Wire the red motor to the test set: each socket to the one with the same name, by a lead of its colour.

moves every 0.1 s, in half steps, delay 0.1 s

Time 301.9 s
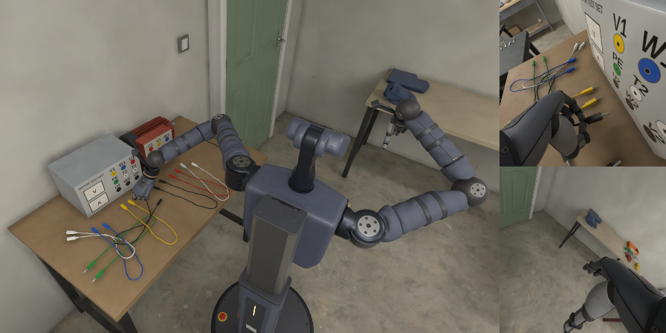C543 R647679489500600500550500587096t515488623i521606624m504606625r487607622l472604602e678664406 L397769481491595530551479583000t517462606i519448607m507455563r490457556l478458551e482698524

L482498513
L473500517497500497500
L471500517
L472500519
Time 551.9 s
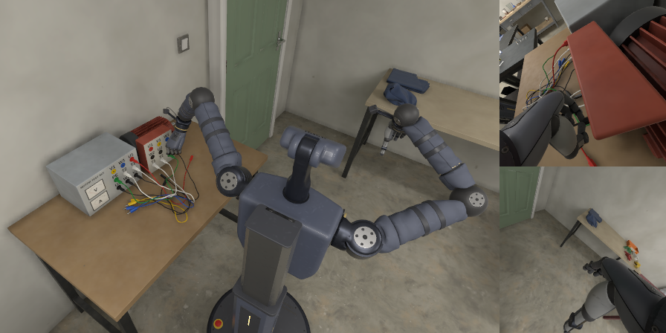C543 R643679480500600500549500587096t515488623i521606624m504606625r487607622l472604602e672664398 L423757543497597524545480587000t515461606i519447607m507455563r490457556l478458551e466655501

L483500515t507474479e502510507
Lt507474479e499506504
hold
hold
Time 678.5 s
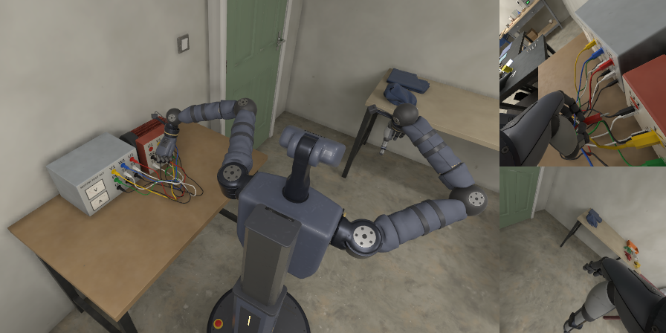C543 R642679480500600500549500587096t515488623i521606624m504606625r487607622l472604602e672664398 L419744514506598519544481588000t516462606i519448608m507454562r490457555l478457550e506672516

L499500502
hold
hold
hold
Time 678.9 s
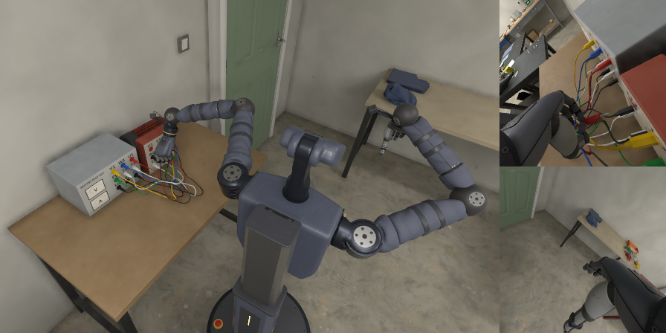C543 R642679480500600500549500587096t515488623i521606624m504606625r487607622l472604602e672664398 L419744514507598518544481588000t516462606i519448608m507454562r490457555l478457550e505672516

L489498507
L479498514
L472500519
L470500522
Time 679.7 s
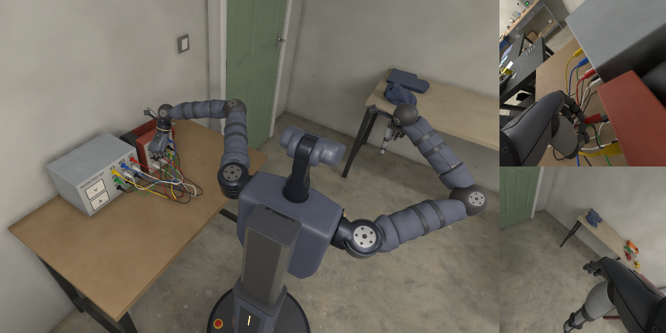C543 R642679480500600500549500587096t515488623i521606624m504606625r487607622l472604602e672664398 L410744520507598518544481588000t516462606i519448608m507454562r490457555l478457550e496674516

L493500505
hold
Lt503486492i503513491r500500501l501501501
Lt502489494i502511493
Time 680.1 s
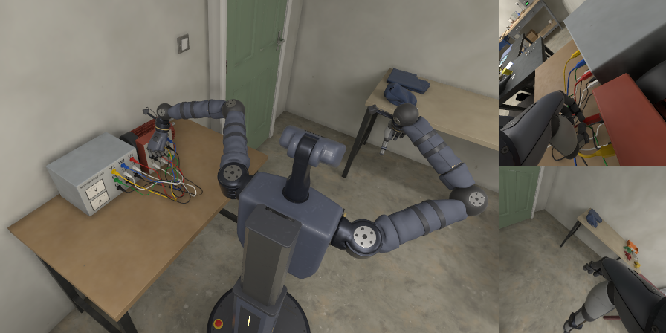C543 R642679480500600500549500587096t515488623i521606624m504606625r487607622l472604602e672664398 L410744521507598518544481588000t516462606i519448608m507454562r490457556l478458551e495675516

L499500502t503487493i503512492
L496500505t503486492i503513491
L494500508t503483490i503516489
L490500510t504480487i504518486
L487500513t505478485i505520484
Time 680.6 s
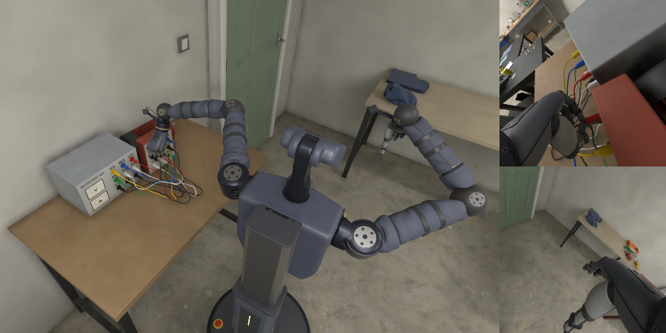C543 R643679480500600500549500587096t515488623i521606624m504606625r487607622l472604602e672664398 L409744521507598518544481588000t516462606i519448608m507454562r490457556l478458551e495675517

L487502513500498500500t505477484i505521483
L487500513500496500500t505480486i504519485m500501501
L483500515500496500500t505482489i504517488m500501502r500501501l500500501
L482502516500496500500t505485491i503515490m500501503r500501502
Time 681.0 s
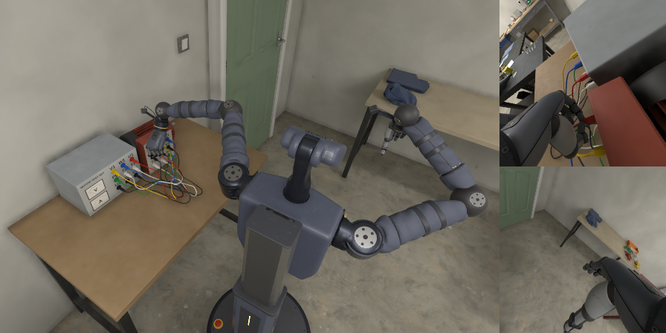C543 R643679480500600500549500587096t515488623i521606624m504606625r487607622l472604602e672664398 L408744523507598518541481589000t514461606i519448608m507455563r490457556l478458551e491676517

Lt505488493i503513492m500501503r500501502l501501502
Lt504491495i502510494m500500503r500501502l501501502
Lt505494497i502507496m500500503r500501503l501501502
Lt504496498i501506497m499500503r500501503l500501503
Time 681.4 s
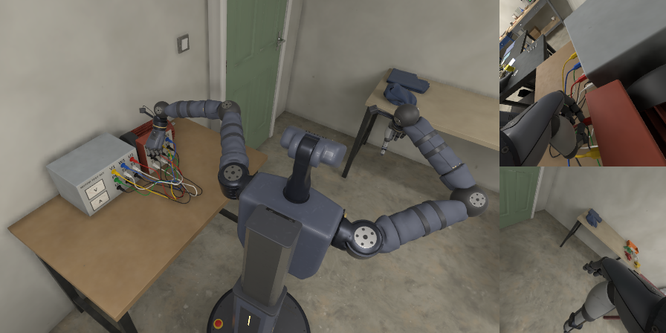C543 R643679480500600500549500587096t515488623i521606624m504606625r487607622l472604602e672664398 L407744523507598518540481590000t514462607i520447609m507456567r490459559l479460554e490677517

Ll500500502
L495504503500506500500t504498498i500503497m500500503r500500502l500500502
L500504497500508500500t504503499i500496498m500501503r500500502l500500502
L503504497500506500500t503505500i499492499m500500505r500500502
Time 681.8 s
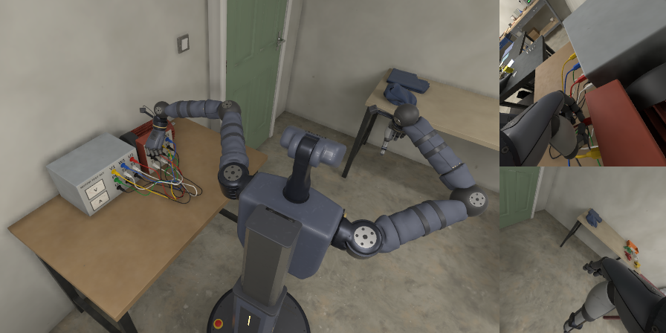C543 R643679480500600500549500587096t515488623i521606624m504606625r487607622l472604602e672664398 L407744523507598518543481588000t516464606i519446608m506456571r490459562l478460557e492676516

Lt502505500i498491500m500500503r500500502l500500502
Lt501504501i499495501m500500502r500500502
L498500499t501503500m500500501r500500502
Lt500501500
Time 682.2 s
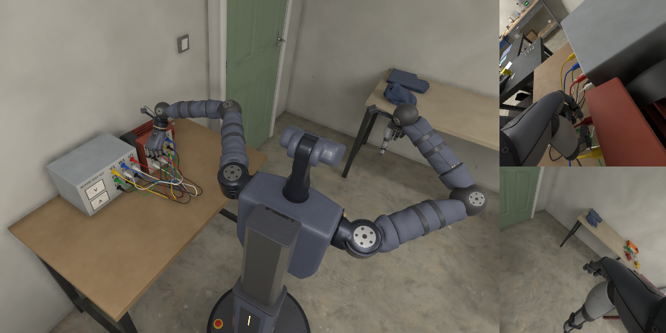C543 R642679480500600500549500587096t515488623i521606624m504606625r487607622l472604602e672664398 L407744523507598518544481588006t517468607i518438608m506457574r490459565l478460558e492676517

Lr500501501l501501501
L501492498t500499500
L505476497
L516460490
L528446478
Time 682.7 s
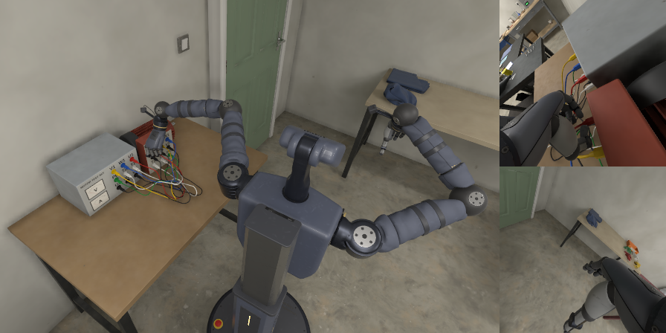C543 R642679480500600500549500587096t515488623i521606624m504606625r487607622l472604602e672664398 L408741523507598518544481588006t518469606i518438608m506457574r490460566l479461559e494673516

L543436468
L559434458
L567440451t499508500i499492499
L564450452t498516502i498483500
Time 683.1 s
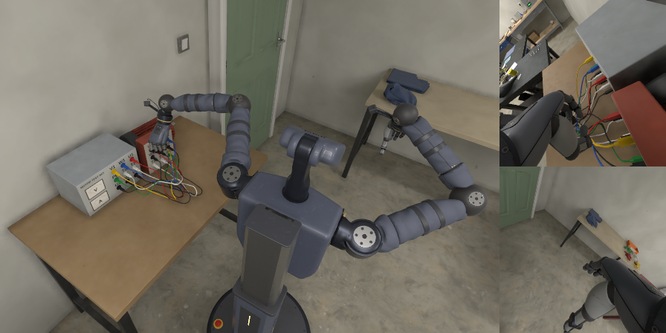C543 R642679480500600500549500587096t515488623i521606624m504606625r487607622l472604602e672664398 L418728515507598518544480588007t518469606i518438608m506457574r490460566l479461559e507664513

L554464459t497518509i497477513e559482484
L539474470t498519515i498475517
L524486483t500526514i499476512
L511494493t501524507i501483503
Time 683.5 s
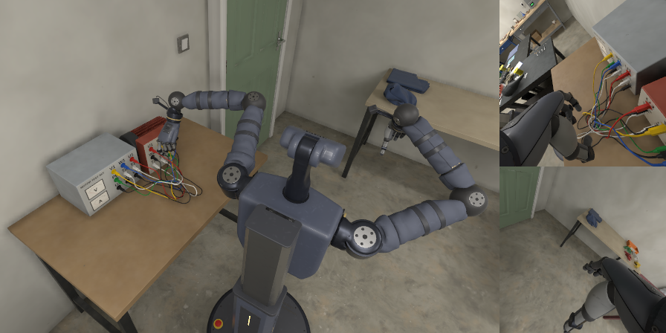C543 R643679480500600500549500587096t515488623i521606624m504606625r487607622l472604602e672664398 L428720507507598518544481588045t515492620i514407623m506457574r490460566l479461559e517661510

Lt500515501
Lt500506499
hold
hold
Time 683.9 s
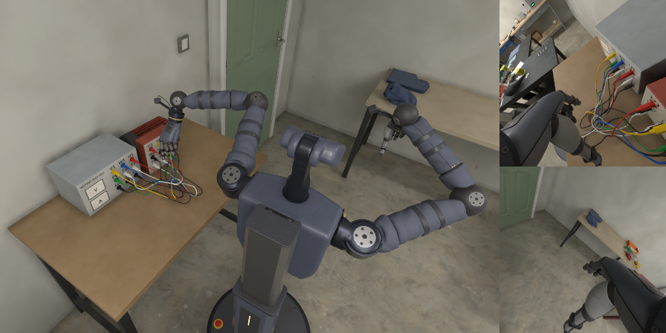C543 R642679480500600500549500587096t515488623i521606624m504606625r487607622l472604602e672664398 L429720507507598518544481588071t515512623i515395624m506457574r490460566l479461559e517661510

hold
hold
hold
hold
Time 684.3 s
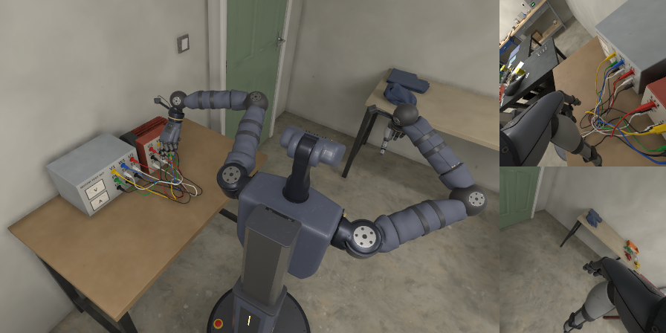C543 R642679480500600500549500587096t515488623i521606624m504606625r487607622l472604602e672664398 L429720507507598518544481588071t515512623i515396624m506457574r490460566l479461559e517661510

hold
hold
hold
hold
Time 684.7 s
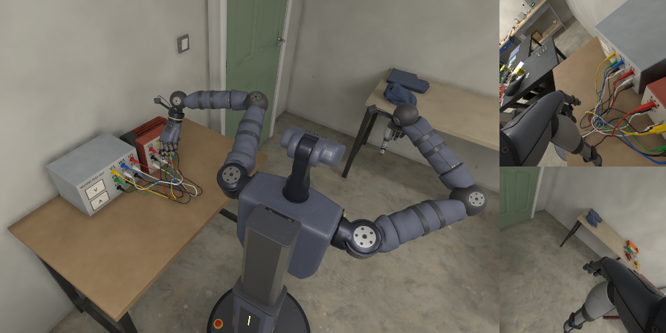C543 R642679480500600500549500587096t515488623i521606624m504606625r487607622l472604602e672664398 L429720507507598518544481588071t515512623i515396624m506457574r490460566l479461559e517661510

done
